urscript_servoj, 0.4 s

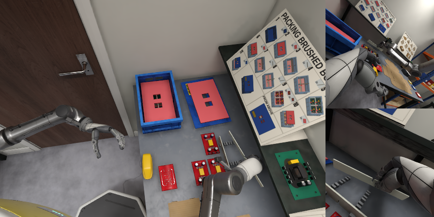R joints -12 31 2 99 -22 -49 78, 494 -611 881, 37 -20 -91, 53 -76 38, 0, tips 17 44 134, 26 58 135, 7 58 135, -11 45 63. L joints 19 33 -43 106 113 -57 5, 370 -24 953, -78 -59 -21, -60 80 0, 81, tips 11 -2 134, 24 -100 135, 6 -99 135, -11 -100 132. Torso joints 854. Base. Camera 187 -297 1766, 47 12 -88, 25 -97 0
servoj([-0.2149, 0.5394, 0.0353, 1.7227, -0.3846, -0.8605, 1.3606]) # right
rq_move(255) # right
set_thumb([0.017, 0.044, 0.134]) # right
set_index([0.026, 0.058, 0.135]) # right
set_middle([0.007, 0.058, 0.135]) # right
set_ring([-0.011, 0.045, 0.063]) # right
servoj([0.3393, 0.5819, -0.7549, 1.8485, 1.9705, -0.9877, 0.0864]) # left
rq_move(56) # left
set_thumb([0.011, -0.002, 0.134]) # left
set_index([0.024, -0.100, 0.135]) # left
set_middle([0.006, -0.099, 0.135]) # left
set_ring([-0.011, -0.100, 0.132]) # left
set_torso([0.854])
set_base([0.000, 0.000, 0.0000])

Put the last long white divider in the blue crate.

servoj([-0.1319, 0.4417, -0.0634, 1.8738, -0.4335, -1.1272, 1.3216]) # right
set_thumb([0.019, 0.060, 0.127]) # right
set_index([0.024, 0.049, 0.132]) # right
set_middle([0.006, 0.051, 0.131]) # right
set_ring([-0.011, 0.046, 0.060]) # right
servoj([0.3398, 0.5813, -0.7552, 1.8467, 1.9703, -0.9878, 0.0864]) # left
rq_move(55) # left
set_base([0.000, 0.000, -0.0003])
